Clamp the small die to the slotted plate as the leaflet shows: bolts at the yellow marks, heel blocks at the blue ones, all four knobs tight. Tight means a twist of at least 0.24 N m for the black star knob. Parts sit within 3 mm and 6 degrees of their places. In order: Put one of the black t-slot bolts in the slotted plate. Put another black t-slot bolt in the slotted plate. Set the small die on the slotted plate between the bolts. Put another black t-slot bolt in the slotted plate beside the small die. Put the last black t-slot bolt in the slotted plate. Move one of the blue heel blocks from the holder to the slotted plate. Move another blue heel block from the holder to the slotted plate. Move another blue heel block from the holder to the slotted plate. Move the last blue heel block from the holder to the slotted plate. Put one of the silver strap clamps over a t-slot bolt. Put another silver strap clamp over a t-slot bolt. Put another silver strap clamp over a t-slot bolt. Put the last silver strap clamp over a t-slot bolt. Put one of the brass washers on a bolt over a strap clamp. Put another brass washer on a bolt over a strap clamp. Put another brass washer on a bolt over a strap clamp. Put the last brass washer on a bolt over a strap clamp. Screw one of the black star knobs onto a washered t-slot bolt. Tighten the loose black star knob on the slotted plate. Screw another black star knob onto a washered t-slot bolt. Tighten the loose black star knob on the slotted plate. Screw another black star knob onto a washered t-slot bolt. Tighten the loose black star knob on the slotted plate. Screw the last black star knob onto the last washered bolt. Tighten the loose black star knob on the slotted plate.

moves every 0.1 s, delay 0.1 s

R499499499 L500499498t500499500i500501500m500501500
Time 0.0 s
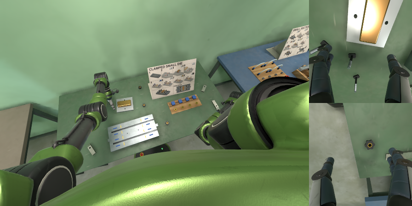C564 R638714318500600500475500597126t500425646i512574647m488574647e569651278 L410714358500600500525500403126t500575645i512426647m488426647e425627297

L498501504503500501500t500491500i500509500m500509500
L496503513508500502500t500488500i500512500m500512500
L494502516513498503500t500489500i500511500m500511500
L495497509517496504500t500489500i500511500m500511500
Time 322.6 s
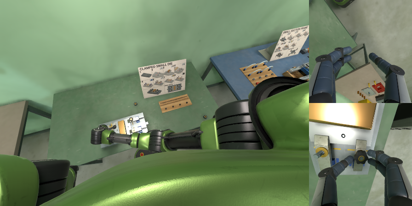C564 R417716285508599488550486415031t500475645i512523647m488524647e507644266 L323651204500600500462500407040t500529645i512472646m488471647e400644228

R501499499500501501500t500505500i500494500m500495500
Rt500505500i500494500m500495500
R502500499500502500500t500499500i500500499m500495500
R502500499500502500500t500499500i500500499m500495500
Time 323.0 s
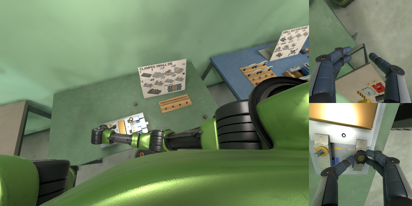C564 R417716285507599488550486415023t500479646i512520648m488519647e507644266 L323651204500600500462500407040t500529645i512472646m488471647e400644228

Rt500501500i500497499m500499500
Rt500514495i500488497m500492497
R501499500500503500500t500524490i500481494m500486494
R502499500500514500500t500525489i500480493m500484493
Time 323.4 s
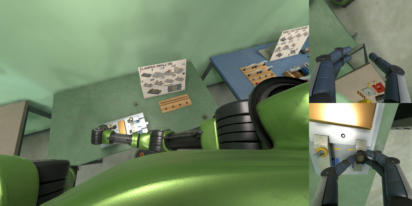C564 R417716285507599488549486414021t500480645i512519647m488516646e507644266 L323651204500600500462500407040t500529645i512472646m488471647e400644228

R502499500500528500500t500523490i500480492m500484493
R502499500500545500500i500479492
R503499500500559500500m500483493
R504499500501567500500t500525489i500477491m500482493
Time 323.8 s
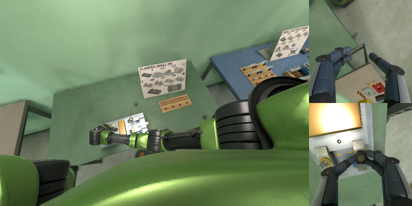C564 R418716285502599486513485402019t500481645i512519647m488516646e505643266 L323651204500600500462500407040t500529645i512472646m488471647e400644228

R504499500501568499500t500527486i500475489m500480491
R504499500501559499500t500530484i500473488m500478490
R504499500500547499500
R503499500500529499500
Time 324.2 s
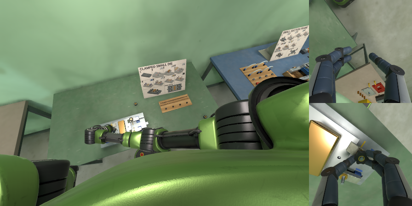C564 R418716285491599489441486421018t500482644i512519647m488515646e497638267 L323652204500600500462500407040t500529645i512472646m488471647e401644228

hold
R502498499
hold
hold
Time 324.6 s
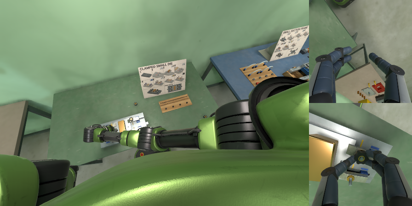C564 R419716285490599491427487433018t500482644i512519647m488515646e494636268 L323652204500600500462500407040t500529645i512472646m488471647e401644228

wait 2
R503499500500512500500
R503499500500526500500
R503499499500544500500
R504499499500556500500
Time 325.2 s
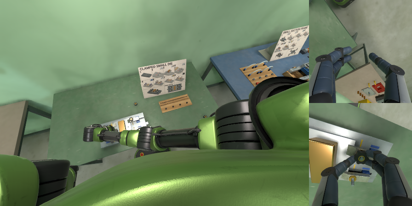C564 R419716285489599492419486442018t500482644i512519647m488515646e493635269 L323651204500600500462500407040t500529645i512472646m488471647e401644228

R504499498500563500500
R504499498500565499500
R503498497500565499500
R503498497500566499500
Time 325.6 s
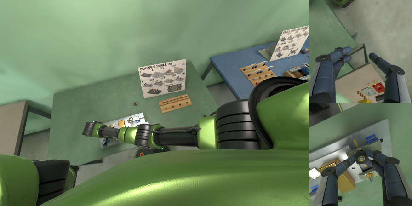C564 R419716285486599501401486510018t500482644i512519647m488515646e491633271 L323652204500600500462500407040t500529645i512472646m488471647e401644228

R502499497500566500500
R502499497500566500500
R501499497499566500500
R501499497499566500500t500529486
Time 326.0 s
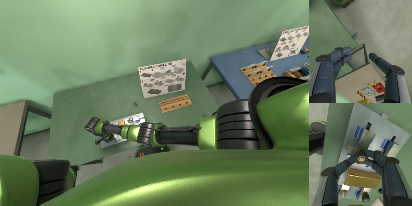C564 R419716284492599511438486577018t500482644i512519647m488515646e495636273 L323652204500600500462500407040t500529645i512472646m488471647e401644228

R500499497500566501500
R500499498500565501500
R500498498500557501500
R500498499500547501500
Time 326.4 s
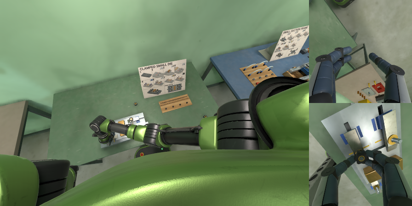C564 R419716284502599514511486598018t500482644i512519647m488515646e503641273 L323652204500600500462500407040t500529645i512472646m488471647e401644228

R500499499500537501500
R500499499500530501500
R500498499500524501500
R500498499501518501500
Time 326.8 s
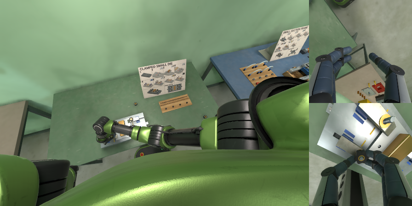C564 R419716283508599510556487582018t500481644i512519647m488515646e507643271 L323651204500600500462500407040t500529645i512472646m488471647e401644228

R501498499501511501500
hold
hold
hold
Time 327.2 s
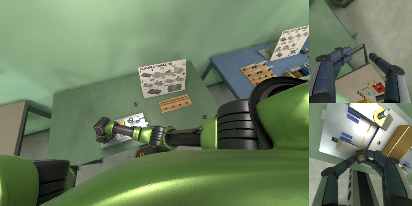C564 R419716283510599509566487574019t500481644i512519647m488515646e508644271 L323651204500600500462500407040t500529645i512472646m488471647e400644228

Rt500515494i500485495m500488496 L504502510500499500500t500503500i500498500m500498500
R501498500t500499500i500499500m500499500 L507506523500497500500
Rt500498500i500501500m500501500 L511511541500495500500
Rt500497500i500502500m500502500 L515515554501493501500
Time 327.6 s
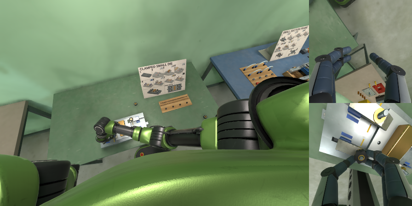C564 R419716283510599509567487573021t500480645i512521647m488516646e509644271 L324653209500600500464500407044t500531645i512470646m488470647e402645230

Rt500497500i500503500m500504500 L519519565500493503500
R500497500t500492500i500507499m500510500 L522521570499493507500
R501488500t500490500i500508499m500511500 L526521571499494511500
R502477501t500493500i500505499m500508500 L529521570500494514500
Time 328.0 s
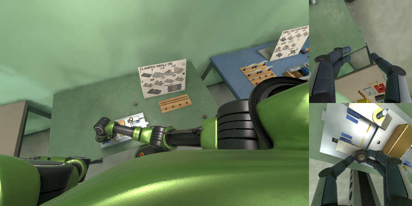C564 R419716283509599509568487572032t500474645i512525647m488522647e509644271 L330660232495600499472497404045t500532645i512470646m488469647e409648237

R509467504500502500500t500498501 L531522568504494517500
R518464509500504501500 L533522567508493519500
R536470518499508501500m500501500 L536522565514490520500
R552480527499511501500 L538522563522485519500
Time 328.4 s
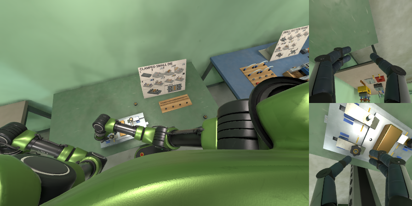C564 R422705285509599509570488570041t500470646i512529647m488528647e512646270 L340668257474596502481497402045t500532645i512470646m488469647e426653240

R564490534498514501500 L539523561532478516500
R568497537498516502500 L540523558541472512500
R569502538498518502500 L538521552546465503500
R569504537498519503500 L535519545547460494500
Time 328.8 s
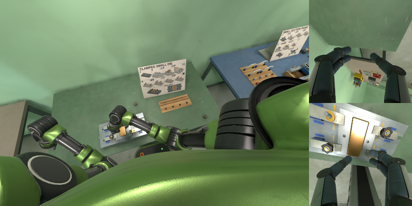C564 R443701297507600505582491557041t500470646i512529647m488528647e529652269 L352676279452584526506533406045t500532645i512470646m488469647e441655234

R568505537499521503500 L532516540545457485500
R568506537499522503500 L530515537541455478500
R568506537499524503500 L531514536535453471500
R568507537499524503500 L532514538529453466500
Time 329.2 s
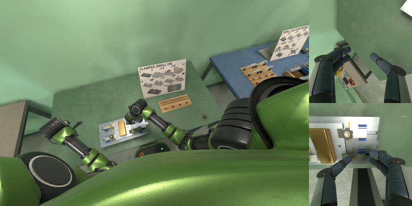C564 R467703311504600501594496535041t500470646i512529647m488528647e546655263 L363682294446574540555567450045t500532645i512470646m488469647e447655229

R566511535500524502500i500499500 L536515542519453461500
R560515532501523501500 L540517546509455458500
R546519524501518500500 L545518551497459460500
R529519516501512500500 L549519554487465464500
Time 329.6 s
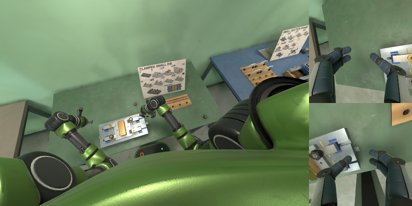C564 R489707323500600499600500506041t500470646i512529647m488529647e554654254 L376688309463588529593537506045t500532645i512470646m488469647e442655233

R515514508 L552520554482469472500
L555520553482471479500
R502502500 L558521550488469488500
L560520547494467495500
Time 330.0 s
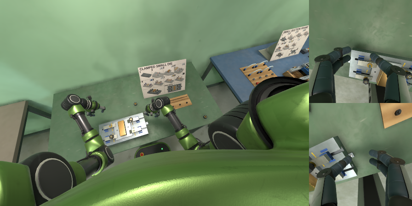C564 R494711325500600499600500499041t500470646i512528646m488529647e555654251 L396696327487599499591512539045t500532645i512470646m488469647e433653247

L562520544499467499500
L563520543501470500500
L564520541502474500500
L564521540501478500500
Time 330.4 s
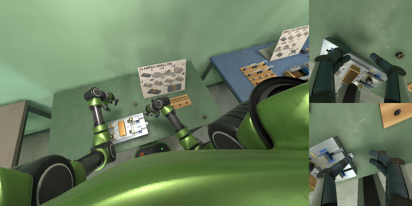C564 R494711325500600500600500499041t500470646i512528646m488529647e555654251 L417704342491599490571513570045t500532645i512470646m488469647e435652252

L566520537501481501500
L566521536501484501500
L564524531502486500500
L558527527502488500500
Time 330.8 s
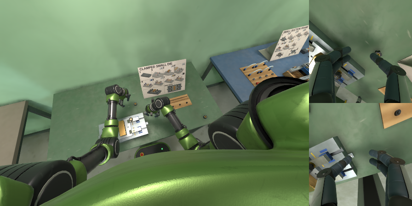C564 R494711325500600500600500499041t500470646i512528646m488529647e555654250 L441712355492599488553515584045t500532645i512470646m488469647e440651259

L542529519501490500500
L525527512501492500500
L510518506
hold
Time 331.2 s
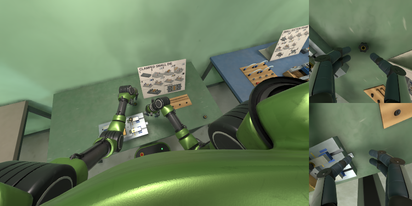C564 R494711325500600500600500499041t500470646i512528646m488529647e555654250 L455722361493599487543515589045t500532645i512470646m488469647e444648267

L499501500501499499500
hold
hold
L500499499
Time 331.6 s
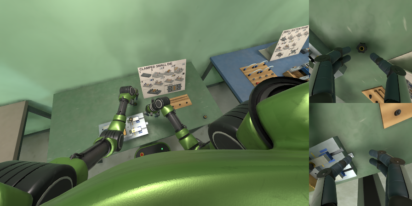C564 R494711325500600500600500499041t500470646i512528646m488529647e555654250 L455723361494599488541514590045t500532645i512470646m488469647e445648268

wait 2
R499500499
L499499500
hold
R499499499
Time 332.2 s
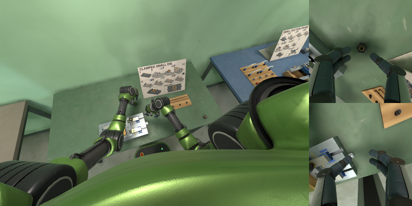C564 R494712325500600500600500499041t500470646i512528646m488529647e555654250 L455723361494599488541514590045t500532645i512470646m488469647e445648268

L500500499
hold
L500503499
L500510499
L500517499m500501500
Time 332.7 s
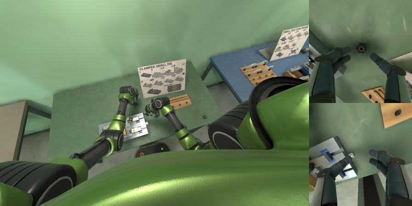C564 R494711325500600500600500499041t500470646i512528646m488529647e555654251 L455724362494599488541514590045t500532645i512470646m488469647e445648268

L500522499501499500500t500497500i500503500m500503500
L500522499
L500520498t500499500i500501500m500502500
L500514498t500495499i500504499m500504499
